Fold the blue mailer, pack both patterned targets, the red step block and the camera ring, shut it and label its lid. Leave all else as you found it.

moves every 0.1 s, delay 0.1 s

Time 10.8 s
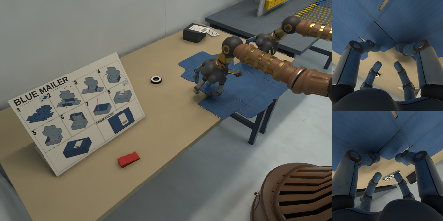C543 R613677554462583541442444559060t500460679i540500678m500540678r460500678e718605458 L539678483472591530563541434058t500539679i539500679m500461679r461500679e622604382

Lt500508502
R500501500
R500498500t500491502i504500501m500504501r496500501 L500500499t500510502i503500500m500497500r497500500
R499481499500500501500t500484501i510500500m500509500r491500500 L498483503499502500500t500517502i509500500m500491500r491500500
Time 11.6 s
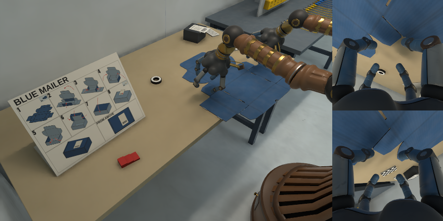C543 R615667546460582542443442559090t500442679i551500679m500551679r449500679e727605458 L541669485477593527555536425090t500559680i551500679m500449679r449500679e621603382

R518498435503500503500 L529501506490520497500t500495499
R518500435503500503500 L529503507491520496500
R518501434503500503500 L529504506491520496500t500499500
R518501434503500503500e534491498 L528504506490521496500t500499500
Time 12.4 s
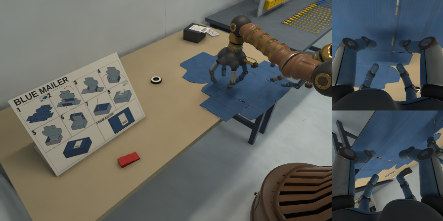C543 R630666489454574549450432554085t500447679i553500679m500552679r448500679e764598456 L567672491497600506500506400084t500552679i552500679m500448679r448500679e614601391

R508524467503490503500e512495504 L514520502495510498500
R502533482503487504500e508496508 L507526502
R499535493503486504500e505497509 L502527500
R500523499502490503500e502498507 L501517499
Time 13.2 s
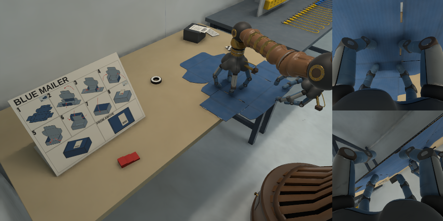C543 R632681477439567543446425538085t500447679i553500679m500552679r448500679e770595459 L572682492500600500487500401083t500552678i551500678m500449678r449501678e611598396

R499500500
R493499506 Lt500500501
R481498519 Li501499502
R477491522 Lm499498502
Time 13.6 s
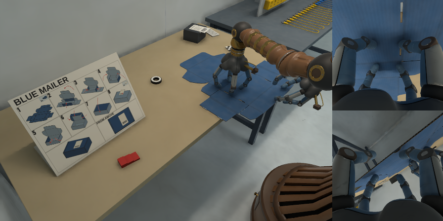C543 R630681479439567543446425538085t500447679i553500679m500552679r448500679e769595459 L572682492500600500487500401083t500552679i551500678m500449678r449500678e611598396

R486476514 Lm499498502
R492465507e503498507 Lm499497502
R491463509e501500508 Lr498499502
R485467515t500504499
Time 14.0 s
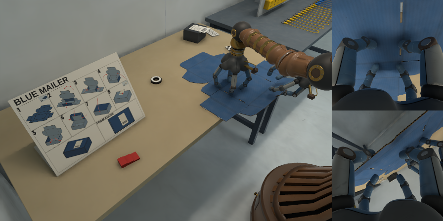C543 R624670485439567543445426539090t500443680i553500679m500552679r448500679e767596461 L572682492500600500487500401083t500551679i551500679m500449679r449500678e610598396

R479474521t500507498
R474482525t500509498 Lr498498501
R473493526t500511498 Li502500502
R474503525t500511497 Li503501502m501496501
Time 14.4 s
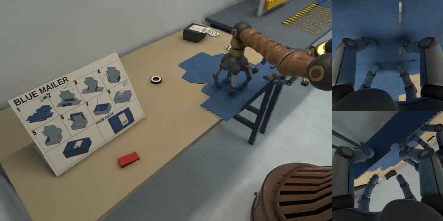C543 R615662495439567543445426539091t500441680i553500679m500552679r448500679e762598462 L572682492500600500488500401082t500551679i551499679m499449679r448501679e611599396

R477510522t500512497 Lt500502501
R487506512
R506492494e508497504 Lm502497501
R520485478t500502500e524492506 Li504502501
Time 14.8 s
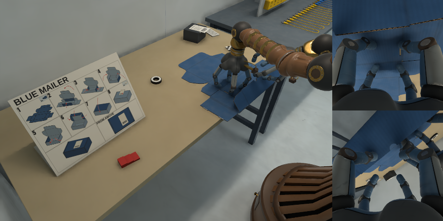C543 R609663501440567543445426539080t500453677i553500679m500552679r448500679e753601461 L572682492500600500488500401083t500551679i551498679m499448679r448501679e611599396

R527489471t500499501 Li504503501m502497501r498497501
R529492469t500498501 Lt500503500
R527488470t500497501 Li504503502m502497501
R522480474t500496501
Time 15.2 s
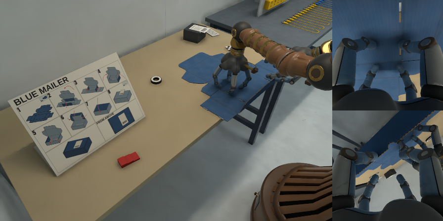C543 R620658489439567543446426539081t500452678i553500679m500552679r448500679e764597462 L572682492500600500488500401083t500551679i551499678m499449679r449501679e611599396

R516470480t500496501e517492504 Li504504502m503496501
R510472488 Lt500503501
R505485494
Lm502496502
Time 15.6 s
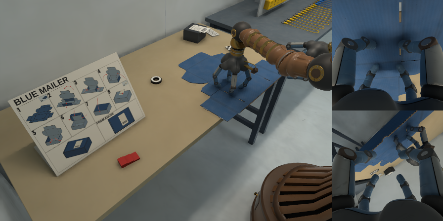C543 R627647482439567543446425539085t500448679i553500679m500552679r448500679e772594463 L572682492500600500488500401083t500551678i552499678m500448679r449501678e611599396

Lr497496502
Li504505503m502496502
hold
R499500500
Lt500503501
R499501499
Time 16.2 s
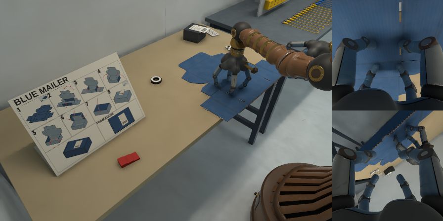C543 R627647482439567543446425539085t500448679i553500679m500552679r448500679e773594463 L572682492500600501488501401084t500552679i552499679m500449679r449501679e611599396

R499500499 Lr496495501
Li504506502
Lt500502501
Lr496495502
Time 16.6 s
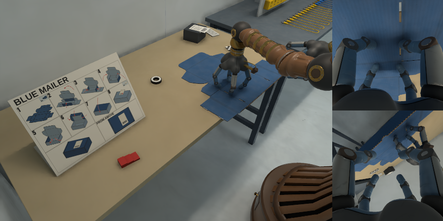C543 R626647482439567543446425539085t500448679i553500679m500552679r448500679e772594463 L572682492500600501488501401084t500552679i551499679m500449679r449500679e610599396

Re500500493 Lm502495501
Re501501485
Re501501481 Lr495496502
Re501501481 Li505507502
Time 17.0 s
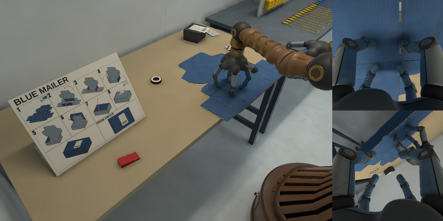C543 R626647482439567543446425539085t500448679i553500679m500552679r448500679e773594460 L572682492500600500488500401084t500552679i552499679m500448679r449500679e610598396

Re501500481
Re500500481
Re500500481
Re500500481 Lt500501501
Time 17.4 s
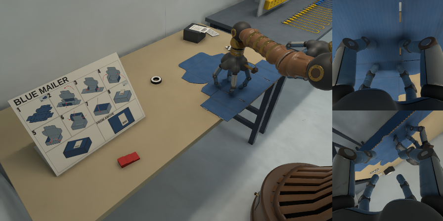C543 R626647482439567543446426539085t500448679i553500679m500552679r448500679e773594451 L572682492500600500488500401084t500552679i552499679m500448679r449500679e610598396

Re499499481 Li505507501r495496501
Re499499482
Re498499482 Lr494496501
Re498499481
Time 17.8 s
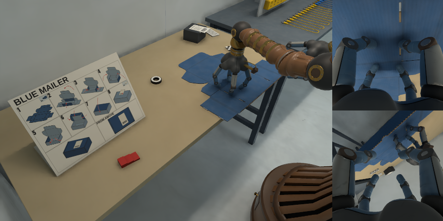C543 R626647482439567543446426539085t500448679i553500679m500552679r448500679e773594443 L572682492500600500488500401084t500552679i552501679m500447679r449499679e610598396

Re498499481 Lt500502500r495498501
Re497498481 Lm501497501
Re497498481
Re496498482 Lm501497501r496499502
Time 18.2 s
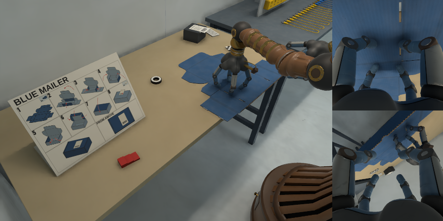C543 R626647482439567543446425539085t500448679i553500679m500552679r448500679e771593435 L572682492500600500488500401085t500552679i552502678m500448679r447498679e610599396

Re496498482 Li504504502
Re496498481 Lt500501501
R500501499e495497481 Li504503502r496500502
Re495497482
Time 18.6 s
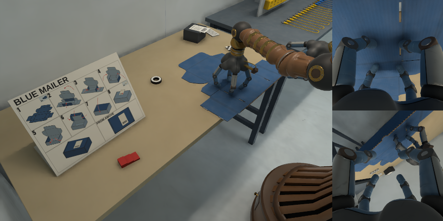C543 R627647482439567543445426539085t500448679i553500679m500552679r448500679e770592426 L572682492500600500488500401085t500552679i552501678m500448679r447499679e611599396

Re494497482 Lm501498501
Re494497482 Li504502502
Re493497482 Lr497501501
Re493496482
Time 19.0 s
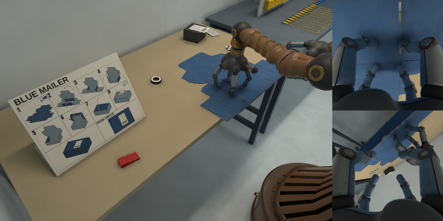C543 R626647482439567543446426539085t500448679i553500679m500552679r448500679e767591418 L572682492500600500488500401085t500552679i552501679m500448679r447499679e610599396

Re493496482 Lt500502500i505502502m501497501r496501501
R500499507498496500500e498501501 L502507496t500508500i512501502m501491501r490502501
R499496518494490500500e504509529 L503498496500499500500t500515500i519501502m501483501r483502501
R498494526491487501500e505512545 L503489497500498500500t500517500i522501501m501481500r480502501
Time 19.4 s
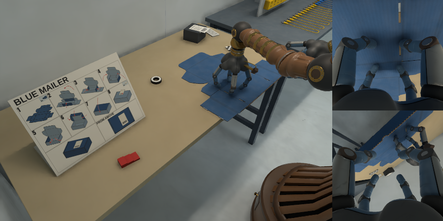C543 R626647484438568539444427538085t500448679i553500679m500552679r448500679e765590413 L572682492500600500488500401093t500557679i555501679m500444679r444499679e611599396

R498492527490486502500 L504482498500497500500t500507500i516500500m500491500r489501500
R498490527490485502500 L506479497500496500500t500499500i500498499m499500499r500500499
R498489527491484501500 L507480496500495500500i493498499m499504500r505500499
R498489528490484501500e474514529 L507481496500494500500m500504500
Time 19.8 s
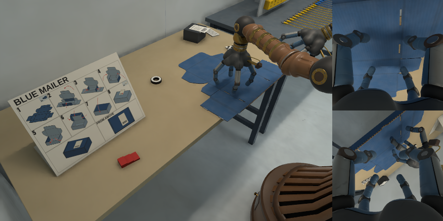C543 R625644495430570514437431535085t500448679i553500679m500552679r448500679e766595432 L574674491500600501493501400115t500566679i571501680m500432679r431501679e613600394

R497488532489483502500e460517528 L510482496499492500500r503499500
R496485536488481502500e447518534 L512481495499490500500
R496485535488481501500e441516539 L514482495500490500500r501500500
R496487530489483501500e441511535 L514486495500490500500
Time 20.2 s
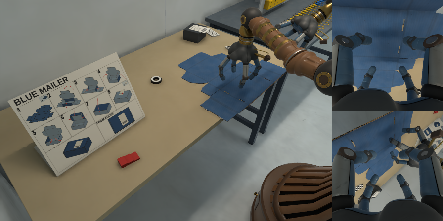C543 R624638509428568484431434529085t500448679i553500679m500552679r448500679e751602445 L579666489500600500507500400110t500565679i566500679m500435679r435500679e616601392

R496491525490485501500 L514489494499491499500
R497492524491486501500 L513489494499491499500
R498493520493488500500 L511491495500492500500
R498496512495492499500 L509496496500494500500
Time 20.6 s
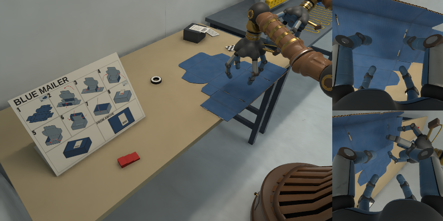C543 R622633520433561459427435522085t500448679i553500679m500552679r448500679e725605458 L585661487500600500521500402110t500565679i565500679m500435679r435500679e619602390

R499499507497495499500 L507499496500496500500
R500499505498496499500 L506499497500497500500
R500499505498497499500 L506498497500497500500
R499499506498497500500 L506499497500496500500
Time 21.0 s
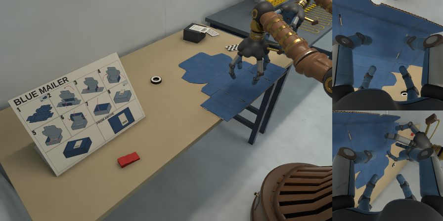C543 R622632523437559450425437520085t500448679i553500679m500552679r448500679e712604464 L588660486500600500527500404110t500565679i565500679m500435679r435500679e622602388

R498499506498496500500 L506500497500496500500
R499499506498496500500e485496514 L506499497500496500500
R499498506498496500500e490496515 L506499496500496500500
R499498506498496500500e492496515 L506499496500497500500
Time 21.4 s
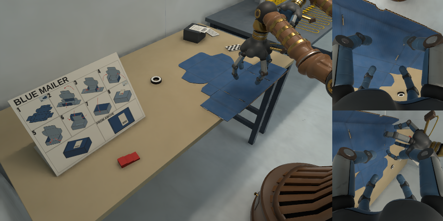C543 R621632526439557445425437518085t500448679i553500679m500552679r448500679e706603468 L590660485500600500533500406110t500565679i565500679m500435679r435500679e623603387

R500499505498496500500e493496516 L506498497500497500500
R499498506498497500500e496496517 L506498497500496500500
R497497506498497500500e500495519 L506499497500496500500
R499498506498496500500e503495520 L506499497500496500500
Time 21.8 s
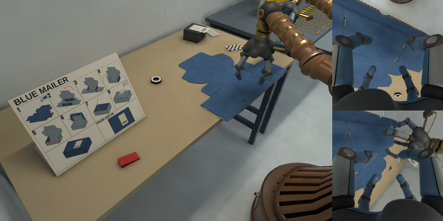C543 R621631529442555439424437516085t500448679i553500679m500552679r448500679e704601475 L593659484500600500538500408110t500565679i565500679m500435679r435500679e625603386

R501499506498496501500e504495522 L507499496500496499500
R500500508497495501500e504493526 L510500495500494499500
R499501510496494500500e502490532 L512501494500492500500
R499500512496493500500e501488535 L513501494500491500500
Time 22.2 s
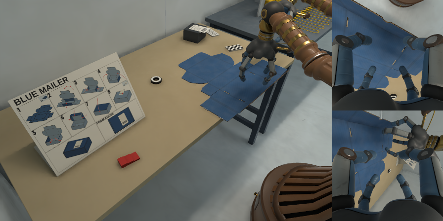C543 R621631532446552434423437513085t500448679i553500679m500552679r448500679e706599485 L596659483500600500544500410110t500565679i565500679m500435679r435500679e627604385

R499500512496493501500e500487535 L514501494500491500500
R499500512496494501500e499485535 L514501493500492500500
R498500511496494500500e497482534 L514500493500492500500
R498499512496493500500e494480536 L514503493500491500500
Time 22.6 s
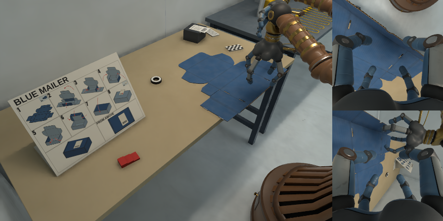C543 R620632538454546424423437509085t500448679i553500679m500552679r448500679e706593499 L602660481500600500557500418110t500565679i565500679m500435679r435500679e631604381

R497500514495492501500e490473542 L514517495500489500500
R498500516495492501500e486468544 L513531497500488500500
R499500511497495500500e489476529 L505537501500492500500
R500499502500498500500 L497536504
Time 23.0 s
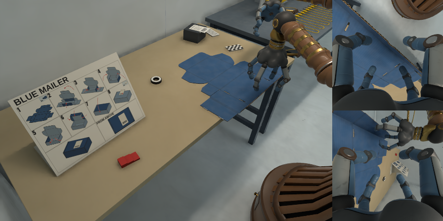C543 R620632544463539416423437505085t500448679i553500679m500552679r448500679e702582516 L608669479500600499570500429110t500565679i565500679m500435679r435500679e634605379

L495528503501501500500
L497520500
L498514498501501500500
L499511498
